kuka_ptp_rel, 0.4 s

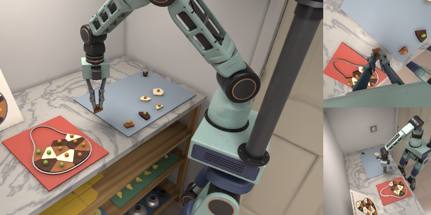R joints -33 40 -36 103 30 48 31, 520 49 105, -1 0 -100, -76 -65 1, 12. Torso joints 424. Base. Camera -31 780 719, 29 -77 -56, -90 -42 10

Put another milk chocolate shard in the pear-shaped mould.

PTP_REL {A1 -8.26, A2 8.43, A3 -2.33, A4 -12.53, A5 4.16, A6 6.07, A7 27.01}
GRIP(0.0)
